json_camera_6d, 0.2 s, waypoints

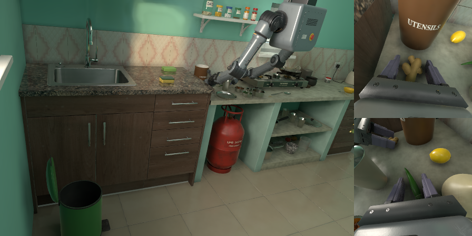R 417 -296 2373, -87 49 3, -22 -44 87, 45. L 233 -271 2259, -34 16 93, 94 -2 35, 66. Base. Camera 1481, 13 -90 -41
{"right": {"position": [0.417, -0.296, 2.373], "rotation": [-0.444, -0.751, -0.488, -0.220, -0.437, 0.872], "gripper": 0.045}, "left": {"position": [0.233, -0.271, 2.259], "rotation": [-0.078, -0.987, 0.141, 0.936, -0.023, 0.351], "gripper": 0.066}, "base": [0.000, 0.000, 0.000]}

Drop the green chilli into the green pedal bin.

{"right": {"position": [0.417, -0.296, 2.373], "rotation": [-0.444, -0.751, -0.488, -0.220, -0.437, 0.872], "gripper": 0.041}, "left": {"position": [0.234, -0.271, 2.259], "rotation": [-0.078, -0.987, 0.141, 0.936, -0.023, 0.351], "gripper": 0.062}, "base": [0.000, 0.000, 0.000]}
